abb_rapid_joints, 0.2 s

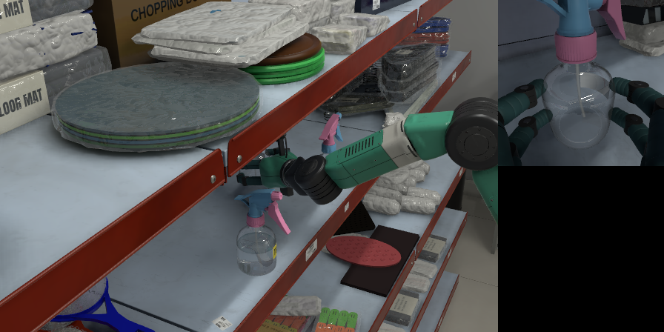R joints 38 24 99 72 -39 35, 488 -518 61, 24 -94 -26, -97 -25 0, 63, tips 18 -42 147, 18 37 146, -18 38 146, -18 -41 146. Torso joints 781. Camera 806 671 666, -22 -87 -44, -96 26 -3
MoveAbsJ [37.6,24.0,99.3,71.5,-38.8,34.9], vmax, fine, tool0;
g_MoveTo 62.9;
Set_thumb [18.5,-42.0,146.6];
Set_index [18.4,36.9,146.2];
Set_middle [-18.4,38.4,146.2];
Set_ring [-18.4,-40.7,146.4];
Set_torso [781.0];

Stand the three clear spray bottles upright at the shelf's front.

MoveAbsJ [37.6,23.6,99.9,71.0,-38.8,35.4], vmax, fine, tool0;
g_MoveTo 48.2;
Set_thumb [18.5,-31.8,145.7];
Set_index [18.4,22.6,143.7];
Set_middle [-18.4,24.1,144.0];
Set_ring [-18.4,-25.7,144.4];
